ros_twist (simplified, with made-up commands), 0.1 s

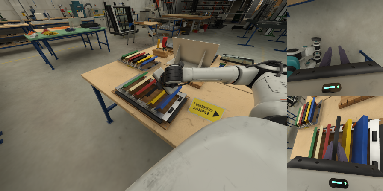R 486 -400 120, 60 -35 -71, -80 -22 -57, 17. L 391 350 168, 0 0 -100, 97 22 0, 29. Base. Head -34 43. Camera 139 -47 488, 60 -41 -68, -57 -82 0

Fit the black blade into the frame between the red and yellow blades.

right_twist: {linear: {x: 0.005, y: 0.002, z: -0.011}, angular: {x: 0.10, y: -0.01, z: 0.04}}
right_gripper: {position: 0.000}
left_twist: {linear: {x: 0.000, y: 0.000, z: 0.000}, angular: {x: 0.00, y: 0.00, z: 0.00}}
left_gripper: {position: 0.029}
cmd_vel: {linear: {x: 0.000, y: 0.000}, angular: {z: 0.00}}
head: {pan: 0.00, tilt: 0.00}
